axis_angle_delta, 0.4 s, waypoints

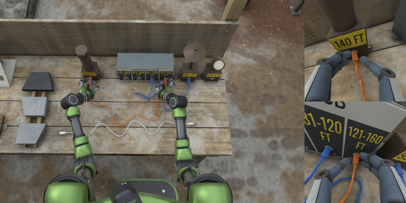R 739 -121 58, 86 -4 -51, 15 -93 32, 22, tips 0 -20 145, 12 17 146, -12 22 147. L 737 322 58, 86 2 -50, -16 -93 -32, 22, tips 0 20 145, 12 -17 146, -12 -21 147. Base. Camera 64 -35 1485, 36 -1 -93, 0 -100 1

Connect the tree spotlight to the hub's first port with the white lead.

right position: -8.3 -2.9 3.9; rotation: 0.00 -0.01 -1.00 24.2; gripper: 2.3; thumb: 0.0 -0.1 0.0; index: 0.0 0.2 0.1; middle: 0.0 -0.1 0.0
left position: -9.8 2.8 3.9; rotation: 0.00 -0.01 1.00 26.8; gripper: 2.3; thumb: 0.0 0.0 0.0; index: 0.0 -0.3 0.0; middle: 0.0 0.1 0.0
